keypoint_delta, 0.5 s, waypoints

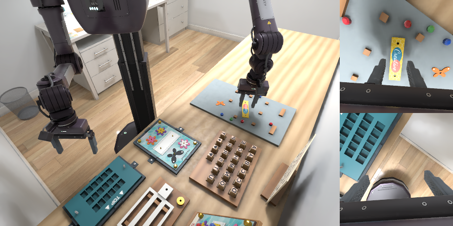R -348 536 357, -6 98 -17, -100 -6 0, 110. L 315 595 612, 0 100 -1, -97 0 22, 42. Base. Camera 646, -4 72 69, 100 5 0

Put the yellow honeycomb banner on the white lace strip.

R500500500 L495504481509497532508497531 B500500500
